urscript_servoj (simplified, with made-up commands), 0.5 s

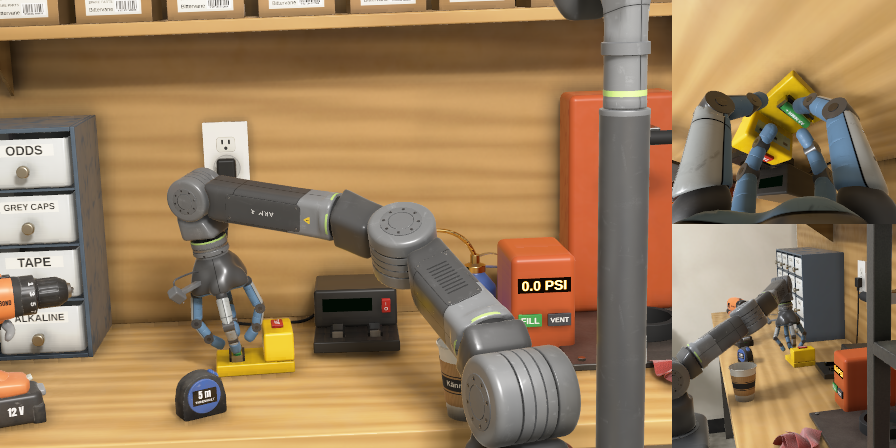R joints -107 -64 -104 51 110 -104 -119, 409 -468 62, -18 -8 -98, 8 -99 7, 54, tips 0 -36 147, 25 0 147, 0 35 146, -23 0 147. Camera 265 1324 611, -2 -98 -20, -100 3 -4
servoj([-1.8596, -1.1100, -1.8126, 0.8961, 1.9217, -1.8165, -2.0829])
rq_move(163)
set_thumb([0.000, -0.036, 0.147])
set_index([0.025, 0.000, 0.147])
set_middle([0.000, 0.035, 0.146])
set_ring([-0.023, 0.000, 0.147])

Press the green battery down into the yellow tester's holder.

servoj([-1.8540, -1.1233, -1.8141, 0.9122, 1.9170, -1.8019, -2.0639])
rq_move(162)
set_thumb([0.000, -0.035, 0.147])
set_index([0.026, 0.000, 0.147])
set_middle([0.000, 0.035, 0.147])
set_ring([-0.023, 0.000, 0.146])
